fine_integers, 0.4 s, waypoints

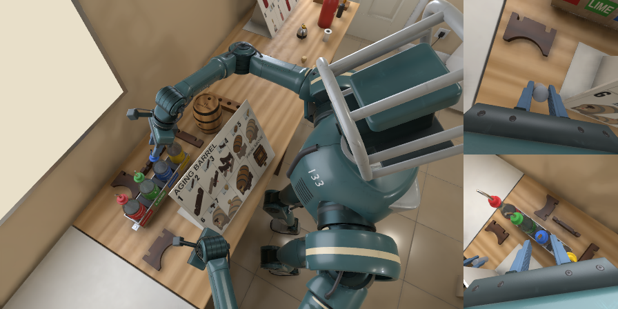R 579 -74 1057, 42 22 -88, 46 -89 0, 38. L 417 189 877, 36 -11 -93, -30 -95 0, 28. Base. Camera 265 305 1766, 8 -47 -88, -99 -12 -3
57927,-7408,105707,-28552,-6964,-7159,3814,41676,18869,87711,29960,-4683,5816,2778,0,0,0

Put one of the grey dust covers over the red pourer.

52214,-13103,109468,-27960,-8317,-7071,4814,47430,18381,95072,30060,-4314,5873,0,13,-19,-4
